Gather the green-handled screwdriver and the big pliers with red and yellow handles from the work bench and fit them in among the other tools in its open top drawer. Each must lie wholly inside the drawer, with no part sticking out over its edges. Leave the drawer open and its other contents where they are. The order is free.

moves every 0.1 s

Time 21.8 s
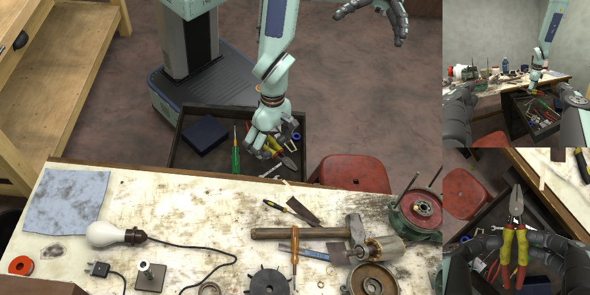C555 R538719399508598483420496440038t500467659i515525660m485531660e531570452 L607664467451507413413495549152t500592677i515409678m485409678e638576560

R500539501500493499500
R499531500500495500500
R500518500500497500500
R500507500
hold
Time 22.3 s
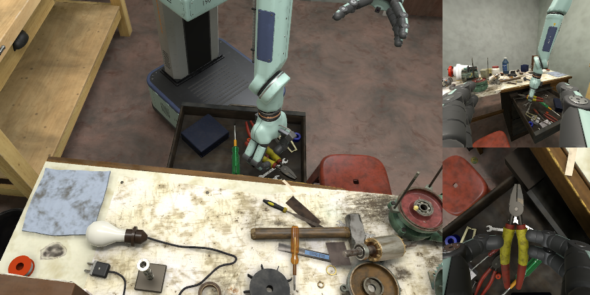C555 R538730399509598483424496435038t500467659i515525660m485531660e524579441 L607664467451507413413495549152t500592677i515409678m485409678e638576560

hold
hold
R499510500
R499521500
R500528501
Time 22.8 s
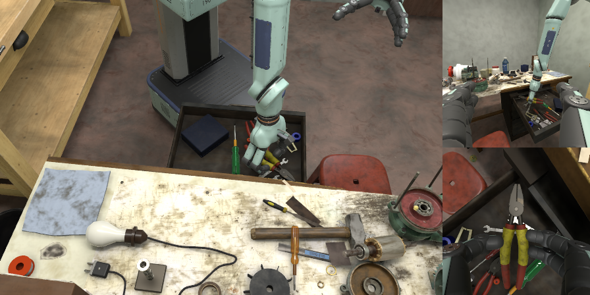C555 R538736399509598483424496435038t500467659i515525660m485531660e522583438 L607664467451507413413495549152t500592677i515409678m485409678e638576560

R501526499
R501522499
R502516496
R503512497
R502510499
